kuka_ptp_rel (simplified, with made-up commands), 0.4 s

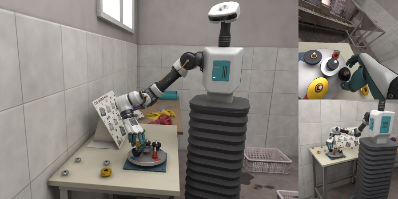R joints 2 45 107 73 -77 -44, 410 -335 944, 0 0 -100, 55 83 0, 54, tips 15 12 125, 24 81 126, 7 82 126, -10 41 65, -22 39 58. Torso joints 450. Base. Camera 1334 80 1379, -91 -35 -20, -37 93 2

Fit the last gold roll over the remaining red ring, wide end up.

PTP_REL {A1 4.46, A2 -0.24, A3 -1.89, A4 -1.72, A5 -1.73, A6 4.27}
GRIP(57.8)
SET_thumb({thumb_x -0.1, thumb_y -2.1, thumb_z 0.0})
SET_index({index_x -1.1, index_y 1.3, index_z 0.0})
SET_middle({middle_x 0.0, middle_y 1.1, middle_z 0.0})
SET_ring({ring_x 0.0, ring_y -1.1, ring_z 0.1})
SET_little({little_x 0.2, little_y -0.2, little_z 1.0})
